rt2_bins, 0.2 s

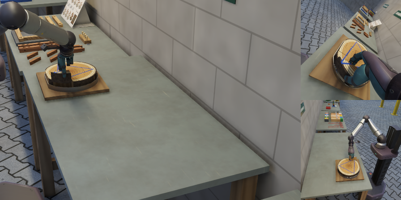R 422 -17 115, 0 2 -100, 18 98 2, 38, tips 15 19 125, 23 72 125, 6 73 125, -10 43 56, -22 42 51. Base. Camera -149 -1881 892, 44 78 -44, 87 -49 1

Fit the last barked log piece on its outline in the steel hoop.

0 131 131 122 128 128 128 193 128 128 128 128 128 128 128 128 128 128 128 128 128 128 128 128 128 128
